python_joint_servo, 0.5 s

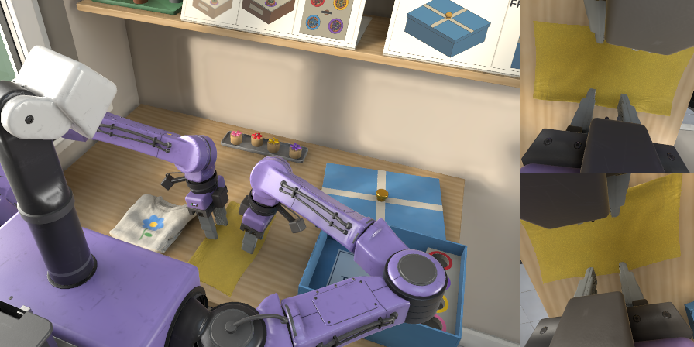R joints 96 55 87 122 -53 -95 8, 419 -129 41, 1 20 -98, 100 -5 0, 38. L joints 109 22 75 105 -49 -79 8, 424 -33 40, -1 -20 -98, -100 5 0, 38. Torso joints 567. Base. Camera -247 -410 841, 71 28 -64, 38 -93 1
right.servo_j([1.679, 0.959, 1.526, 2.131, -0.921, -1.665, 0.148])
right.gripper.move(0.038)
left.servo_j([1.901, 0.376, 1.306, 1.831, -0.863, -1.386, 0.140])
left.gripper.move(0.038)
torso.move(0.567)
base.move(0.000, 0.000, 0.000)

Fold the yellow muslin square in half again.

right.servo_j([1.634, 0.960, 1.501, 2.138, -0.999, -1.619, 0.141])
left.servo_j([1.851, 0.371, 1.291, 1.827, -0.919, -1.363, 0.132])
